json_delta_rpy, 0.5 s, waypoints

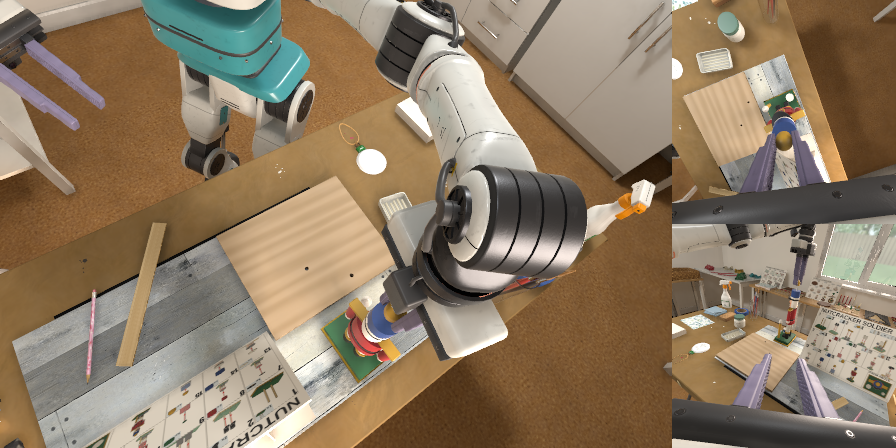R 428 44 337, 6 91 -40, 100 -7 0, 40. L 497 591 361, 0 0 -100, 69 73 0, 25. Base. Camera 635 518 801, -43 -9 -90, -43 90 11

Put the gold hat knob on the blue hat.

{"right": {"position": {"x": -0.2, "y": 0.1, "z": 0.0}}, "left": {"position": {"x": 0.5, "y": 0.5, "z": -9.6}, "rotation": {"roll": -0.2, "pitch": -0.2, "yaw": 0.1}, "grip": 0.15}, "base": {"forward": -0.1, "left": 0.0, "turn_left": 0.0}}
